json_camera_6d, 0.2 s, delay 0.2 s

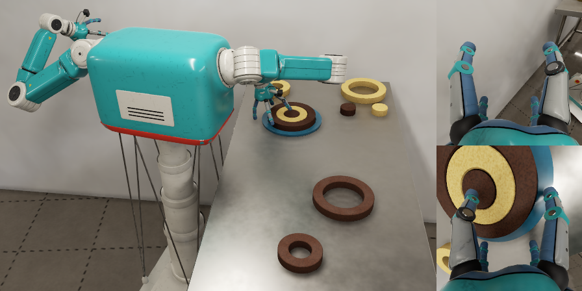R 208 -128 1775, 35 78 52, -93 23 28, 125, tips 0 -70 125, 73 0 123, 0 69 124, -73 0 124. L -490 -438 1864, 59 6 80, 81 -1 -59, 126, tips 0 73 123, 73 0 123, 0 -73 123, -73 0 123. Base. Camera 962, -7 -82 -57
{"right": {"position": [0.208, -0.128, 1.775], "rotation": [-0.095, 0.585, -0.806, -0.932, 0.232, 0.279], "gripper": 0.125, "thumb": [0.000, -0.070, 0.125], "index": [0.073, 0.000, 0.123], "middle": [0.000, 0.069, 0.124], "ring": [-0.073, 0.000, 0.124]}, "left": {"position": [-0.490, -0.438, 1.864], "rotation": [0.031, -0.998, 0.052, 0.806, -0.006, -0.592], "gripper": 0.126, "thumb": [0.000, 0.073, 0.123], "index": [0.073, 0.000, 0.123], "middle": [0.000, -0.073, 0.123], "ring": [-0.073, 0.000, 0.123]}, "base": [0.000, 0.000, 0.000]}

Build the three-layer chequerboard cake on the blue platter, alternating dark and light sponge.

{"right": {"position": [0.208, -0.140, 1.766], "rotation": [-0.086, 0.584, -0.807, -0.932, 0.238, 0.272], "gripper": 0.110, "thumb": [0.000, -0.060, 0.123], "index": [0.061, 0.000, 0.123], "middle": [0.000, 0.060, 0.123], "ring": [-0.060, 0.000, 0.124]}, "left": {"position": [-0.490, -0.438, 1.864], "rotation": [0.030, -0.998, 0.052, 0.806, -0.006, -0.592], "gripper": 0.126, "thumb": [0.000, 0.073, 0.123], "index": [0.073, 0.000, 0.123], "middle": [0.000, -0.073, 0.123], "ring": [-0.073, 0.000, 0.123]}, "base": [0.000, 0.000, 0.000]}
